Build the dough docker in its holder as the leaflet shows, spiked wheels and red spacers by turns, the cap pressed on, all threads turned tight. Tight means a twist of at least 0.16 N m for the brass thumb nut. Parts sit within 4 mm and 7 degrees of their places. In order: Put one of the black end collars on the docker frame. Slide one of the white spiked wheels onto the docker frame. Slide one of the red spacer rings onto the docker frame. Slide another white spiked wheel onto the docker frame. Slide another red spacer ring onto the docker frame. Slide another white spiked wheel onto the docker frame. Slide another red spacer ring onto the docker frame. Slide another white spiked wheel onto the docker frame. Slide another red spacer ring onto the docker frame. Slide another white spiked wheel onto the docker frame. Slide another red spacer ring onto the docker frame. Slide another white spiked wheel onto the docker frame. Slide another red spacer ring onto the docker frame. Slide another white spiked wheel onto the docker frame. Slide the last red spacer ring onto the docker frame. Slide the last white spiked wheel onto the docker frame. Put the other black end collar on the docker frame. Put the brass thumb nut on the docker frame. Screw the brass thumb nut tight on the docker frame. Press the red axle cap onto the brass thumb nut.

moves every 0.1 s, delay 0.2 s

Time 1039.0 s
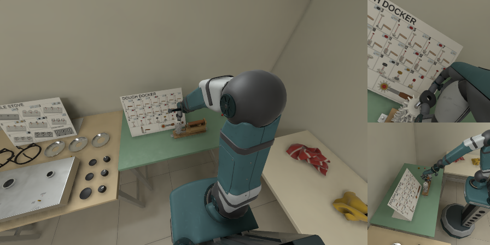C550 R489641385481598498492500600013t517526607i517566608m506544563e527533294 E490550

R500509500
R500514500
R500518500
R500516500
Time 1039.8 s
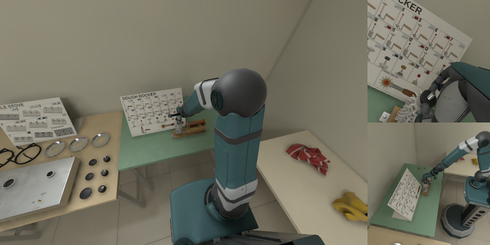C550 R488651386481598498491500600013t517527606i517566607m506544563e524536301 E490550

hold
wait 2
R500502500
R500505500t499504498i501494498m500501500
Rt500501499i501498499
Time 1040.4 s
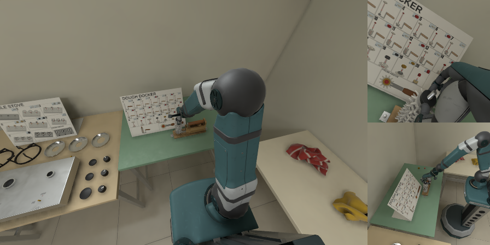C550 R488652386481598498491500600013t518527607i517566607m506544563e524536302 E490550

Rt500499500i500501500m500499500
Rt500496500i500503500m500499500
Rt499494501i499505500
Rt499494501i499505500m500500505
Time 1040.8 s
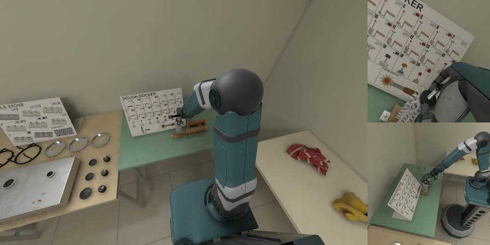C550 R488653386481598498491500600016t517525607i517568608m506544563e524536302 E490550

Rt499498500m500500506
Rm500500506
Rt500501499m500500506
Rm500500505
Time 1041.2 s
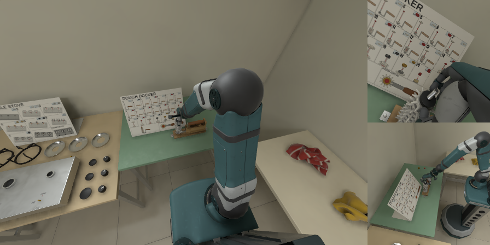C550 R488653386481598498491500600023t516520607i517573608m506543569e524536302 E490550

hold
hold
R505490500500501500500
R513481502500503500500
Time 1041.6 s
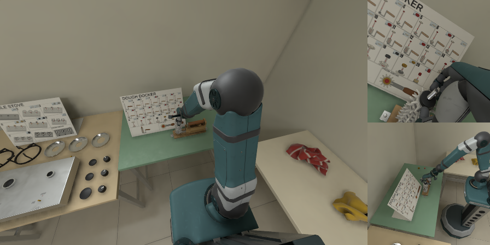C550 R488653386481598498491500600022t517521606i516573608m506543574e524536302 E490550

R532481508500507500500
R549489516500511500500t500498500i500502500
R555504527500513499500
R553516535500512499500t500499500
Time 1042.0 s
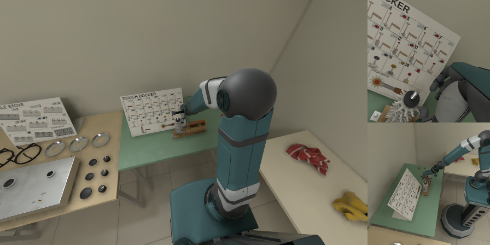C550 R497647388481598500499500600022t517521606i516573608m506543574e527534299 E490550

R551524540500511498500
R551526541500510498500
R552527540500509499500
R551527540501509499500
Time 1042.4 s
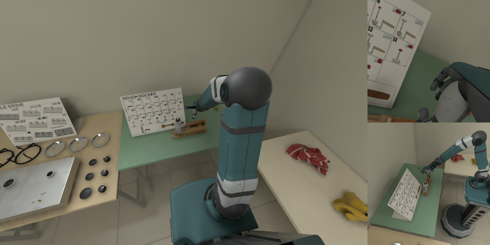C550 R520654404482598502516501599025t517519606i516575608m506543574e532540312 E490550

R551527540501508499500
R551527540501508499500
R551527540500507499500
R550527540500506499500
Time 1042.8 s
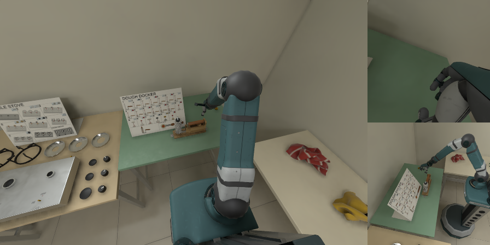C550 R537664418484599504527501596025t517519606i516575608m506543574e537548324 E490550

R550527540501506499500
R550527540501506499500
R549527539501505499500
R547526537501505499500
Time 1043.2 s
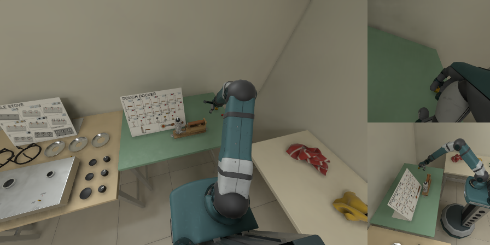C550 R556675434485599505536501593025t517519606i516575608m506543574e546563337 E490550

R538521530501504499500
R527514521
R514507511501501499500
hold
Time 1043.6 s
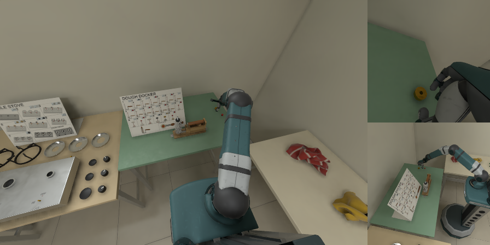C550 R574684449487599505542501591025t517519606i516575608m506543574e554584347 E490550

hold
hold
R497505505500499500500
R493511509
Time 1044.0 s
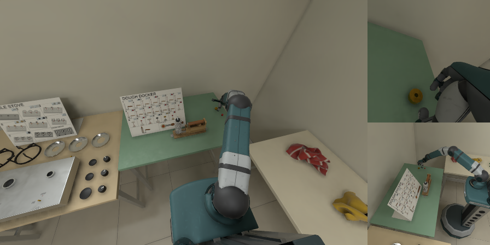C550 R575685450487599506542500591025t517519606i516575608m506543574e555585347 E490550

R491515510500498500500
R493515508
R496513505
R498511502
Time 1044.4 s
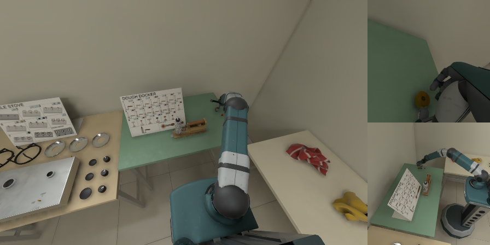C550 R572690453487599505540500592025t517519606i516575608m506543574e554592350 E490550

R499507500
hold
hold
Rt500504500i500495500
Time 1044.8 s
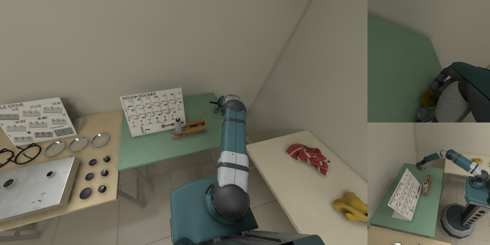C550 R572693454487599505540500592025t517519606i516575608m506543574e554594350 E490550

hold
Ri500495500
Ri501495500
Rt501503500i501495500
Ri501495500
